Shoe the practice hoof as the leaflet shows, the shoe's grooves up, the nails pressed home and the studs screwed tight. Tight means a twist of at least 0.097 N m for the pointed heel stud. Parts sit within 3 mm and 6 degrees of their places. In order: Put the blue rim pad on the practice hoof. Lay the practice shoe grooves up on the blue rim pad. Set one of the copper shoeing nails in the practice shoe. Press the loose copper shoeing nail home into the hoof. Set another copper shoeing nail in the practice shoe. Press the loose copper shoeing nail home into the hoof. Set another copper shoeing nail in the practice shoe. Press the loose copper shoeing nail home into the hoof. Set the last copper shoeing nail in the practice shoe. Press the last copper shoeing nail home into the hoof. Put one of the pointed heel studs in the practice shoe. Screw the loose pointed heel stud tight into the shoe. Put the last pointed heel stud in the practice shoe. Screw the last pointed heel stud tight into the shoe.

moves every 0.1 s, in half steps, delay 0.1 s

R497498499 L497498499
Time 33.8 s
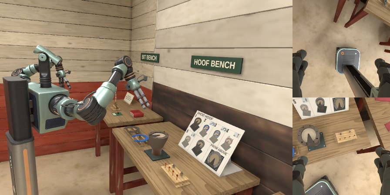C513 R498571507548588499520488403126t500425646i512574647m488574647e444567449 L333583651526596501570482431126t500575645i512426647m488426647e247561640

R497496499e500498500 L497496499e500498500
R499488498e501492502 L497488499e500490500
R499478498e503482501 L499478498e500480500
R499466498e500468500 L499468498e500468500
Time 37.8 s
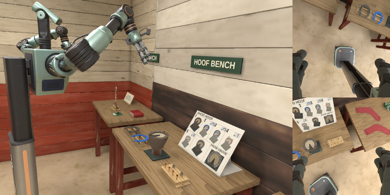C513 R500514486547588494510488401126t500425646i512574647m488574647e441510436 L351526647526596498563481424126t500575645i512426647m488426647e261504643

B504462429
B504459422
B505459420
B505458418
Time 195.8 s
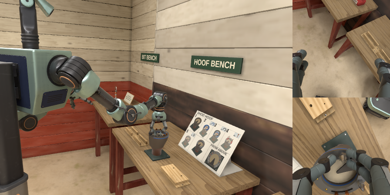C513 R523628542500600499401500488018t500482645i512517647m488517646e476579478 L384603597532574559595475480126t500575645i512426647m488426647e335605505

R499498498
hold
hold
Rt500504500i500495500m500497500
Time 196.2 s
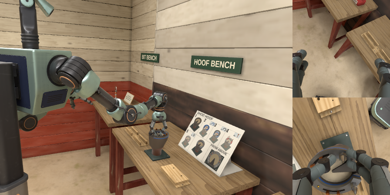C513 R523628542500600499401500484018t500482645i512517647m488517646e476579478 L384603597532574559595475480126t500575645i512426647m488426647e335605505

Rt500505500m500496500
Rt500505500i500494500m500496500
Rt500505500i500494499m500496500
Rt500505500i500499499m500496500
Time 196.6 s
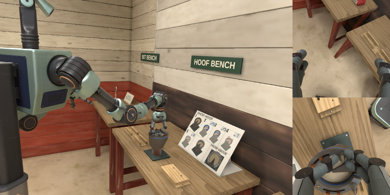C513 R523628542500600499401500484009t500487645i512513647m488514646e476579478 L384603597532574559595475480126t500575645i512426647m488426647e335605505

Rt500503500m500496500
Rt500500499m500495500
Rm500495500
Rt500499500m500494500
Rm500496499
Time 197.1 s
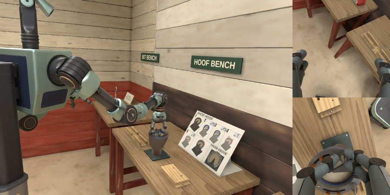C513 R523628542500600499401500484007t500488645i512513647m488510647e476579478 L384603597532574559595475480126t500575645i512426647m488426647e335605505

Rt500508497i500495498m500494497
Rt500515493i500490496m500490494
R499498498500502500500t500519490i500486494m500486493
R498496496500522500500t500515492i500489495m500488494
R497496495502546499500t500511495i500491497m500491496
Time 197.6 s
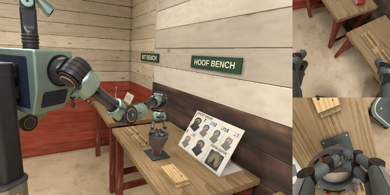C513 R523628542500600499401500485002t500490644i512511646m488508646e476579478 L384603597532574559595475480126t500575645i512426647m488426647e335605505

R497496495502576499500
R497496495500596500500
R497496495500610500500
R497496495500610500500t500514494i500490496m500489495
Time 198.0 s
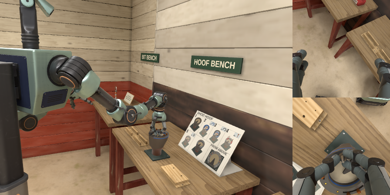C513 R523628541500600500413500549003t500490645i512511646m488508646e476579477 L384603597532574559595475480126t500575645i512426647m488426647e335605505

R495496496500612500500t500515492i500488495m500488494
R495496496500610500500t500517491i500487494m500486493
R494496497500610500500m500486494
R494496497500610500500
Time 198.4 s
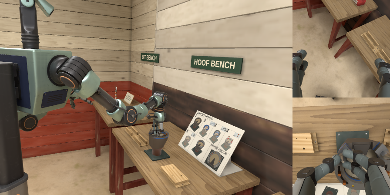C513 R523628541500600499474500597002t500490644i512511646m488508646e476580477 L384603597532574559595475480126t500575645i512426647m488426647e335605505

R495496498500610500500t500515493i500488495m500488495
R495496498500610500500t500517492i500487495m500486494
R495498498500610500500t500514493i500489495m500488494
R496498500500610500500t500511495i500491497m500491496
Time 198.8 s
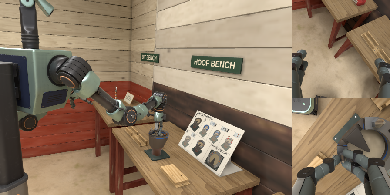C513 R522628541499600500541501591002t500490645i512511646m488508646e476580477 L384603597532574559595475480126t500575645i512426647m488426647e335605505

R496498500499610498500
R496498500499612498500
R496498502500612500500
R496498502502612499500t500513494i500490496m500490496
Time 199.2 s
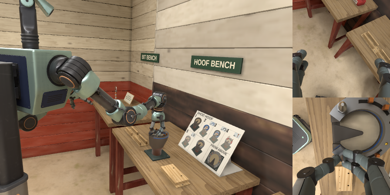C513 R522628541500600500593500536002t500490645i512511646m488508646e476580477 L384603597532574559595475480126t500575645i512426647m488426647e335605505

R498498501500610500500t500515493i500489495m500488495
R498498501500610500500t500516492i500488495m500487494
R498498501500612500500t500515493i500489495m500488495
R500498500499612498500t500512495i500491497m500491496
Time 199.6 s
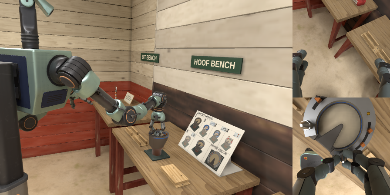C513 R522628542500600500592500461002t500490645i512511646m488508646e476580477 L384603597532574559595475480126t500575645i512426647m488426647e335605505

R500498500500612500500
R500498500500610500500t500514493i500490496m500489495
R502498499500612500500t500512494i500491496m500491496
R502498499500612500500
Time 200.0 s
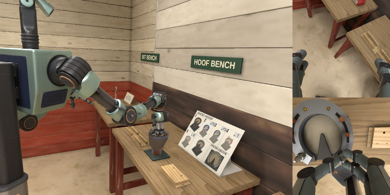C513 R522628542500600500537500407002t500490645i512511646m488508646e476580477 L384603597532574559595475480126t500575645i512426647m488426647e335605505

R502498499500612500500
R501498497500604500500
R501498497500568500500
hold
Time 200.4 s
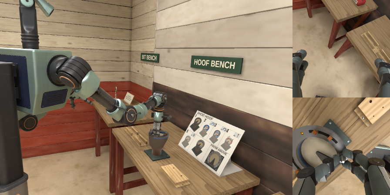C513 R523628542500600500462500408002t500490645i512511646m488508646e476579478 L384603597532574559595475480126t500575645i512426647m488426647e335605505

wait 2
R498496496t500506497i500495498m500495498
R498494496500498500500t500501500i500499500m500499500
R499494498500492500500t500499500i500502500m500502500
R499492498500482500500t500498500i500503500m500503500
